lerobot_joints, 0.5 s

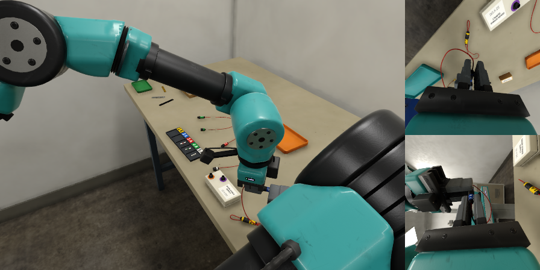R joints 21 49 80 52 102 122, 572 -301 141, -23 97 0, 22 5 -97, 9. L joints -38 59 73 152 -56 156, 571 -253 152, 17 2 -98, 96 22 17, 11. Camera 165 -393 600, 67 45 -59, 54 -84 -4
{"right_j1.pos": 21.4, "right_j2.pos": 48.8, "right_j3.pos": 80.5, "right_j4.pos": 51.5, "right_j5.pos": 102.1, "right_j6.pos": 121.7, "right_grip.pos": 10, "left_j1.pos": -37.8, "left_j2.pos": 59.4, "left_j3.pos": 72.5, "left_j4.pos": 152.3, "left_j5.pos": -56.2, "left_j6.pos": 155.9, "left_grip.pos": 11}

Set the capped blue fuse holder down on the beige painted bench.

{"right_j1.pos": 21.3, "right_j2.pos": 48.6, "right_j3.pos": 80.2, "right_j4.pos": 52.5, "right_j5.pos": 103.2, "right_j6.pos": 165.3, "right_grip.pos": 0, "left_j1.pos": -37.9, "left_j2.pos": 59.4, "left_j3.pos": 72.7, "left_j4.pos": 151.8, "left_j5.pos": -55.9, "left_j6.pos": 156.4, "left_grip.pos": 0}
